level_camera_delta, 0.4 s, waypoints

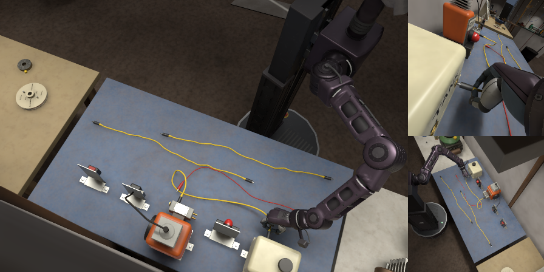R 247 1146 174, -18 94 -28, -85 -1 53, 0, tips 14 29 90, 16 45 92, 6 38 54, -8 35 49, -18 35 44. Base. Camera 1197, 2 91 42, 100 -2 0

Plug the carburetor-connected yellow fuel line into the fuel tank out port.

R499499497500500500500t501507497i501494497m500500500r500500499l500500500 B500500500
